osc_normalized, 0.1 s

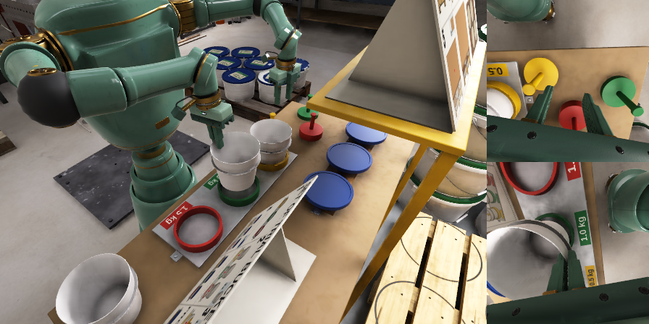R 448 -28 986, 11 1 -99, -99 -1 -12, 4. L 436 345 946, -1 0 -100, 25 97 0, 46. Base. Camera 856 -422 1432, -46 57 -68, 80 60 -4

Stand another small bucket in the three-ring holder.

[0.002, 0.002, -0.048, -0.001, -0.011, 0.001, 0.99, 0.000, 0.000, 0.000, 0.000, 0.000, 0.000, 0.16, 0.000, 0.000, 0.000]
